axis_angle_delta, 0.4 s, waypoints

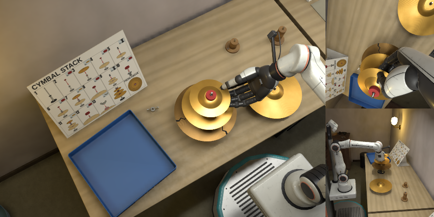R 532 144 274, 33 91 -26, 3 -29 -96, 0, tips 30 86 158, 30 99 179, 6 96 178, -18 96 173, -39 99 155. Camera 253 585 1335, 29 -20 -94, -55 -83 0

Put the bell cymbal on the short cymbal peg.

position: -0.1 -0.2 0.5; rotation: 0.93 -0.37 0.00 2.5; thumb: -0.1 0.2 -0.1; index: 0.0 -0.6 -0.1; middle: 0.0 -0.1 0.0; ring: 0.0 0.0 0.0; little: 0.0 0.0 0.0
